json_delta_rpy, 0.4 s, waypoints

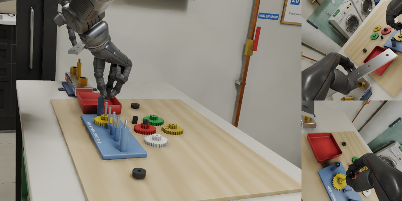R 442 51 105, 0 0 -100, 87 49 0, 4, tips 15 36 124, 24 54 125, 6 56 125, -10 43 56, -22 42 51. L 424 322 182, 0 0 -100, -94 35 0, 23, tips 15 -28 124, 24 -65 126, 6 -66 125, -10 -43 56, -22 -42 51. Base. Camera 194 -827 355, 37 89 -28, 93 -36 10

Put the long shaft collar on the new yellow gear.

{"right": {"position": {"x": -2.3, "y": -1.4, "z": -7.0}, "rotation": {"roll": 0.4, "pitch": -2.6, "yaw": 0.0}, "grip": 0.00, "thumb": {"thumb_x": 1.2, "thumb_y": 11.3, "thumb_z": -3.7}, "index": {"index_x": -1.8, "index_y": -6.1, "index_z": -2.2}, "middle": {"middle_x": -0.2, "middle_y": -5.5, "middle_z": -2.4}, "ring": {"ring_x": -0.2, "ring_y": 0.3, "ring_z": -0.3}, "little": {"little_x": 0.5, "little_y": -0.4, "little_z": 0.0}}, "left": {"position": {"x": -0.1, "y": 0.1, "z": 0.3}, "grip": 0.08, "thumb": {"thumb_x": 2.1, "thumb_y": -20.1, "thumb_z": -6.1}, "index": {"index_x": -2.0, "index_y": 11.9, "index_z": -3.8}, "middle": {"middle_x": 0.3, "middle_y": 8.9, "middle_z": -3.1}, "ring": {"ring_x": -0.2, "ring_y": -0.3, "ring_z": -0.1}, "little": {"little_x": 0.4, "little_y": 0.0, "little_z": -0.1}}, "base": {"forward": 0.0, "left": 0.1, "turn_left": 0.0}}
